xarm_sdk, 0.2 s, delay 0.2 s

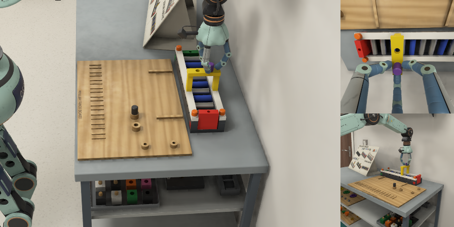R 681 -89 1007, 4 -3 -100, 50 86 0, 25, tips 0 -21 145, 17 10 146, -18 10 146. Base. Camera 344 -1460 1951, 13 77 -63, 99 -11 6
arm.set_servo_cartesian([681.3, -88.8, 1006.6, -179.9, 3.1, 149.8])
arm.set_gripper_position(151)
arm.move_thumb(0.0, -21.2, 145.2)
arm.move_index(17.1, 10.3, 145.7)
arm.move_middle(-17.9, 10.3, 145.6)
base.move(0.0, 0.0, 0.0)

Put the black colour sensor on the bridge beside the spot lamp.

arm.set_servo_cartesian([675.1, -90.5, 1028.8, -179.7, 2.9, 149.3])
arm.set_gripper_position(185)
arm.move_thumb(0.0, -23.0, 146.2)
arm.move_index(20.3, 11.7, 146.6)
arm.move_middle(-20.5, 11.7, 146.6)
